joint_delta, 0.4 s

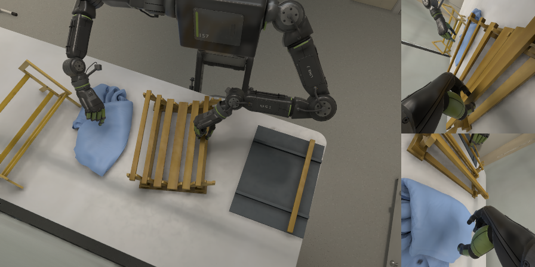R joints -47 68 25 104 103 -36 -90, 354 -452 851, 39 -19 -90, 44 90 0, 34, tips 15 13 125, 15 80 125, 6 43 75, -10 40 67, -21 39 60. L joints 48 36 -92 125 13 -53 11, 340 -3 844, 45 3 -89, -13 99 -4, 7, tips 15 -31 124, 16 -61 125, 7 -45 63, -10 -43 56, -22 -42 51. Torso joints 469. Base. Camera 889 120 2009, -43 -10 -90, -21 98 -1

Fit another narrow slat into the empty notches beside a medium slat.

R500500500500500500500499t500500500i500500500m500500500r500500499l500500499 L490501500480488522499493t502484495i502515495m500500500r500500500l500500500 B500500500
